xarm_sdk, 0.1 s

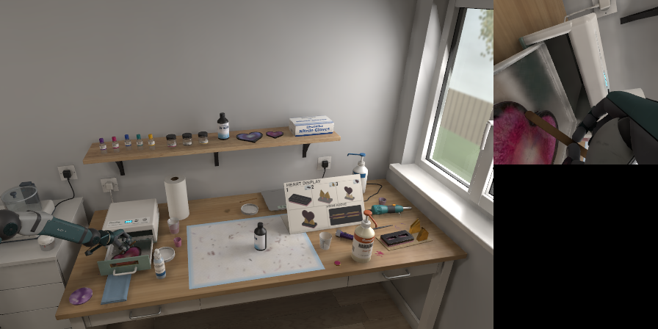R 611 508 68, 56 -3 -83, 23 96 13, 0, tips 18 37 106, 19 57 107, 6 45 64. Base. Camera 790 -879 1121, 24 86 -45, 96 -28 -2
arm.set_servo_cartesian([610.8, 508.1, 68.4, 171.3, 33.0, 161.6])
arm.set_gripper_position(0)
arm.move_thumb(17.6, 36.8, 106.2)
arm.move_index(18.5, 56.8, 107.5)
arm.move_middle(6.4, 44.6, 64.3)
base.move(0.0, 0.0, 0.0)

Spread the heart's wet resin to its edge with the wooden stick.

arm.set_servo_cartesian([618.6, 506.1, 68.2, 171.3, 33.0, 161.1])
arm.set_gripper_position(4)
arm.move_thumb(17.6, 40.6, 104.1)
arm.move_index(18.5, 54.0, 106.2)
arm.move_middle(6.4, 44.1, 64.7)
